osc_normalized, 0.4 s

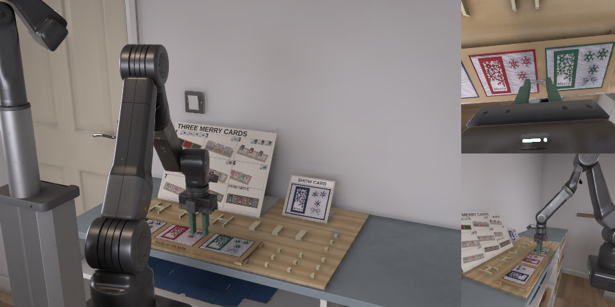R 484 46 54, 0 -1 -100, 0 -100 1, 31. Base. Camera -761 -711 756, 85 44 -30, 46 -89 -2

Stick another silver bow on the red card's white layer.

[-0.105, 0.214, -0.051, 0.000, 0.000, 0.000, 0.46, 0.000, 0.000, 0.000]
